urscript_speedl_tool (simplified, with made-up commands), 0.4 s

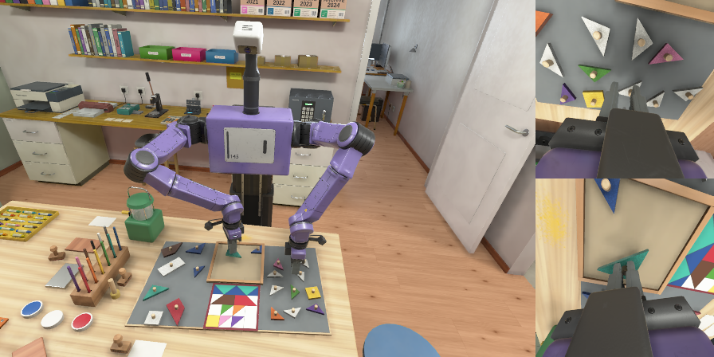R -110 834 846, 0 100 0, 39 0 -92, 10. L 137 834 755, -1 100 0, 3 0 100, 23. Base. Camera 907, 2 51 86, 100 -4 0

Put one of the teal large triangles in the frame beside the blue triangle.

right: speedl(in_tool([0.142, -0.021, 0.014, 0.01, 0.01, -1.42]), a=5)
right: rq_move(233)
left: speedl(in_tool([-0.095, -0.105, 0.032, 0.03, 0.00, -0.83]), a=5)
left: rq_move(192)
set_base([0.000, 0.000, 0.000])
